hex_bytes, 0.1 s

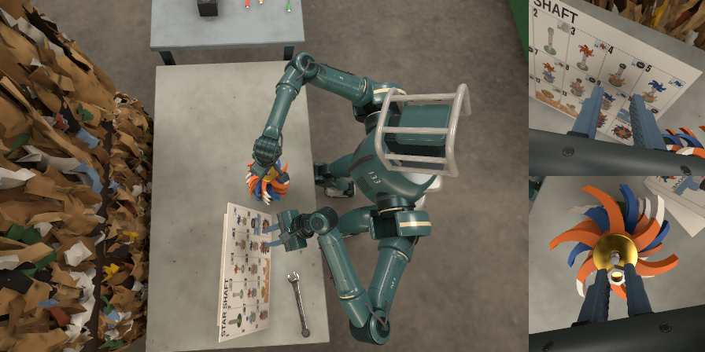R 16 1083 314, 1 100 0, -60 0 -80, 18. L 21 1014 77, -69 71 -17, -23 0 97, 31. Base. Camera 1332, 1 97 26, 100 -1 0

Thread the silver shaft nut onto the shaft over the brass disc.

81E8028087F980D800FEE800800800800800800B7A800800800
